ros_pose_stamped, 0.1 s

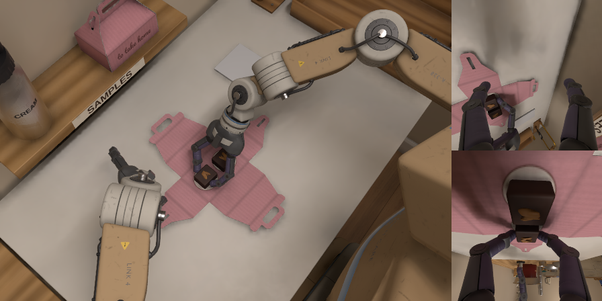R 481 54 23, 1 57 -82, -100 2 0, 34, tips 0 -26 146, 0 25 147. L 558 176 108, 47 -29 -83, 87 3 48, 126, tips 0 74 146, 0 -73 147. Base. Camera 185 349 1003, 28 -34 -90, -75 -66 2
right_pose: {position: {x: 0.4808, y: 0.0544, z: 0.0232}, orientation: {x: -0.667, y: 0.682, z: 0.209, w: 0.213}}
right_gripper: {position: 0.0341}
right_thumb: {thumb_x: 0.0000, thumb_y: -0.0256, thumb_z: 0.1457}
right_index: {index_x: 0.0000, index_y: 0.0250, index_z: 0.1466}
left_pose: {position: {x: 0.5582, y: 0.1763, z: 0.1080}, orientation: {x: 0.691, y: 0.663, z: 0.074, w: 0.280}}
left_gripper: {position: 0.1261}
left_thumb: {thumb_x: 0.0000, thumb_y: 0.0738, thumb_z: 0.1464}
left_index: {index_x: 0.0000, index_y: -0.0729, index_z: 0.1468}
base: {forward: 0.0000, left: 0.0000, turn_left: 0.000}

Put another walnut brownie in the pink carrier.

right_pose: {position: {x: 0.4805, y: 0.0502, z: 0.0366}, orientation: {x: -0.668, y: 0.682, z: 0.209, w: 0.213}}
right_gripper: {position: 0.0399}
right_thumb: {thumb_x: 0.0000, thumb_y: -0.0297, thumb_z: 0.1457}
right_index: {index_x: 0.0000, index_y: 0.0290, index_z: 0.1466}
left_pose: {position: {x: 0.5696, y: 0.1544, z: 0.1043}, orientation: {x: 0.777, y: 0.558, z: 0.128, w: 0.263}}
left_thumb: {thumb_x: 0.0000, thumb_y: 0.0741, thumb_z: 0.1460}
left_index: {index_x: 0.0000, index_y: -0.0737, index_z: 0.1466}
base: {forward: 0.0002, left: 0.0001, turn_left: 0.000}
